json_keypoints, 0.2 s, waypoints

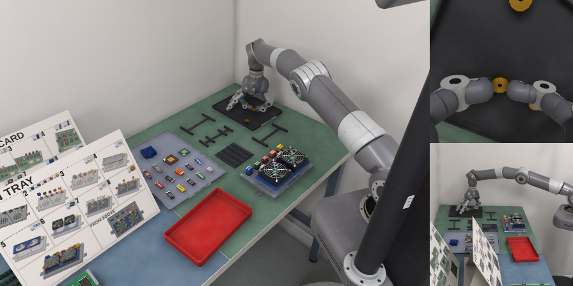R 825 80 24, 2 0 -100, 55 83 2, 12, tips 0 -20 158, 30 111 168, 0 15 160, -30 112 167. Base. Camera -386 576 885, 75 -19 -63, -27 -96 -3
{"arm": {"points": [822.8, 79.4, 143.6, 816.5, 66.5, 23.4, 834.3, 93.3, 23.9], "thumb": [0.0, -20.1, 157.8], "index": [30.3, 111.3, 167.6], "middle": [0.0, 15.4, 159.9], "ring": [-30.3, 111.7, 167.1]}, "base": [0.0, 0.0, 0.000]}

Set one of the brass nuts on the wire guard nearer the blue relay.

{"arm": {"points": [817.6, 80.6, 162.3, 814.9, 72.6, 42.2, 825.7, 89.5, 42.5], "thumb": [0.0, -15.2, 155.7], "index": [30.3, 103.3, 172.5], "middle": [0.0, 8.3, 156.6], "ring": [-30.3, 103.6, 172.1]}, "base": [-0.1, 0.0, 0.000]}
